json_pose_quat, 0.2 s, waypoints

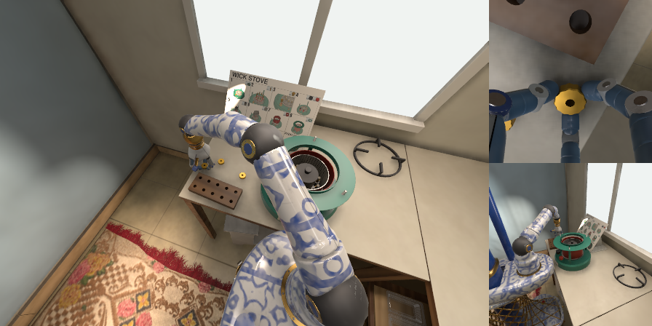R 413 496 816, 1 0 -100, 21 98 0, 25, tips 0 -21 146, 18 10 147, -18 10 147. Base. Camera 35 174 1514, 53 18 -83, 32 -95 -1
{"arm": {"position": [0.413, 0.496, 0.816], "rotation": [0.005, 0.105, 0.994, -0.002], "gripper": 0.025, "thumb": [0.000, -0.021, 0.146], "index": [0.018, 0.010, 0.147], "middle": [-0.018, 0.010, 0.147]}, "base": [0.000, 0.000, 0.000]}

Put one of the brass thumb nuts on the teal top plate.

{"arm": {"position": [0.413, 0.494, 0.827], "rotation": [0.005, 0.103, 0.995, -0.002], "gripper": 0.009, "thumb": [0.000, -0.012, 0.143], "index": [0.008, 0.005, 0.142], "middle": [-0.006, 0.004, 0.141]}}
